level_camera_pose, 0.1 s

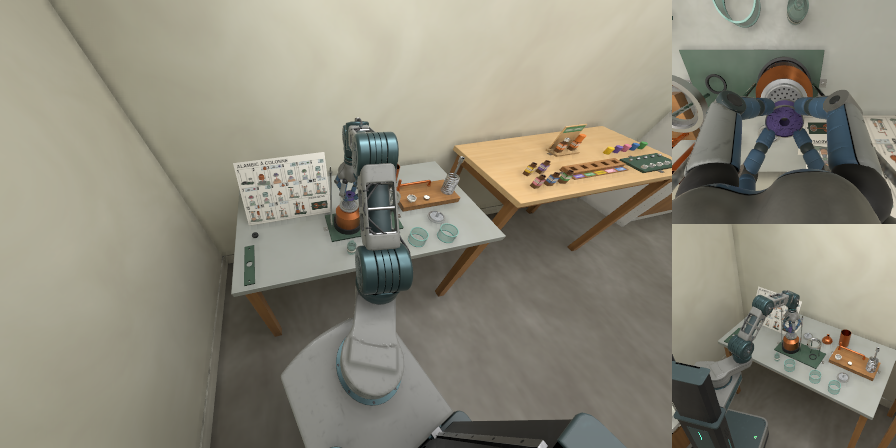R 59 633 738, 0 100 0, -85 0 53, 43, tips 0 -30 157, 31 0 157, 0 32 157, -31 0 157. Base. Camera 837, 0 75 67, 100 0 0
R515658434500600500415500553043t500500500i500500500m500500500r500500500 B500500500

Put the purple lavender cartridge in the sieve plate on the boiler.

R515659434500600500415500553027t500511496i485500494m500482493r515500494
